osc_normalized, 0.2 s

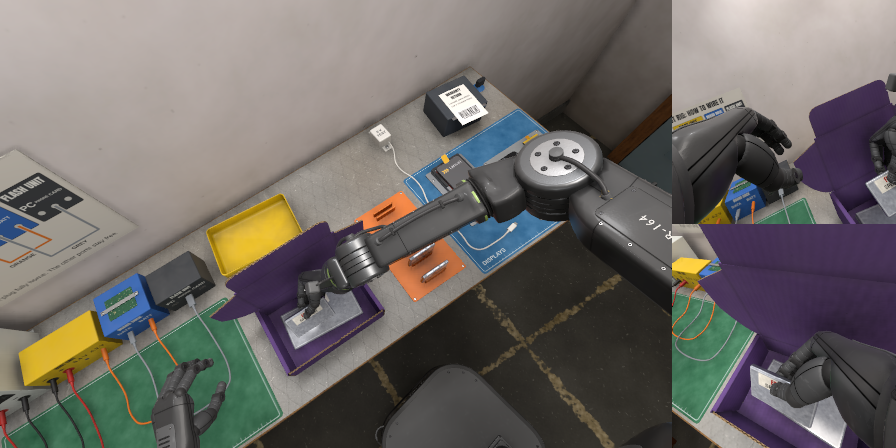R 522 66 129, -27 67 -69, 91 -6 -42, 2, tips 13 31 104, 15 47 106, 4 45 104, -10 42 102, -23 40 91. L 507 226 270, 37 -50 -78, -85 16 -50, 27, tips 13 -20 105, 18 -59 106, 3 -59 105, -10 -60 102, -23 -62 92. Base. Camera 341 44 808, 37 -20 -91, -67 -73 -11

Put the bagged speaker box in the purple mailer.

[0.000, 0.000, 0.000, 0.000, 0.000, 0.000, 1.00, -0.007, 0.003, 0.000, 0.000, 0.000, 0.000, 0.000, 0.000, 0.000, 0.000, 0.000, 0.000, 0.000, 0.000, 0.000, 0.000, 0.000, 0.000, 0.000, 0.000, 0.000, 0.33, 0.000, 0.000, 0.000, 0.000, 0.000, 0.000, 0.000, 0.000, 0.000, 0.000, 0.000, 0.000, 0.000, 0.000, 0.000, 0.000, 0.000, 0.000]
